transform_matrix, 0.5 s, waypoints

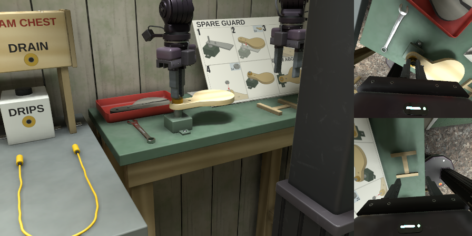R 341 -283 129, 0 0 -100, -100 -3 0, 64. L 362 59 102, 0 1 -100, 51 -86 0, 12. Base. Camera -378 377 330, 86 -37 -35, -40 -92 -2
right matrix: 0.026 -1.000 -0.002 0.341 -1.000 -0.026 0.000 -0.283 0.000 0.002 -1.000 0.129; gripper: 0.064
left matrix: 0.860 0.510 0.002 0.362 0.510 -0.860 0.005 0.059 0.004 -0.004 -1.000 0.102; gripper: 0.012
base: 0.000 0.000 0.000

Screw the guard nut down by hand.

right matrix: 0.026 -1.000 -0.002 0.341 -1.000 -0.026 -0.002 -0.283 0.002 0.002 -1.000 0.129
left matrix: 0.798 0.603 0.000 0.362 0.603 -0.798 0.002 0.059 0.001 -0.002 -1.000 0.101; gripper: 0.027
